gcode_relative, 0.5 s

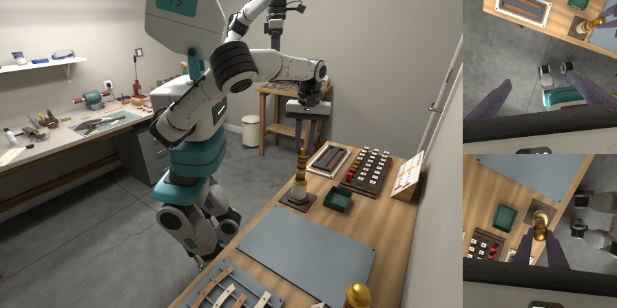R 455 -96 212, 0 0 -100, -99 17 0, 26. L 337 160 439, 0 0 -100, 0 -100 0, 128. Base. Camera 389 -832 604, -22 85 -49, 97 22 -5

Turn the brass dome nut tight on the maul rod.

T1 G91 G1 X-0.3 Y-0.1 Z1.0 A0.0 B0.0 C-1.7 S37.2
